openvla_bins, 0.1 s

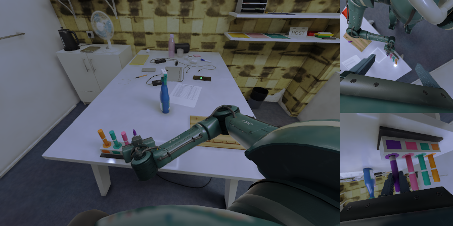R -140 116 559, -34 -14 93, -92 27 -30, 15. L -101 -145 79, 0 75 66, -87 33 -37, 110. Base. Head -30 41. Camera 555, 0 -76 -65

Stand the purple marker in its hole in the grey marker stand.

128 133 132 128 128 128 0 128 128 128 128 128 128 255 128 128 128 128 128
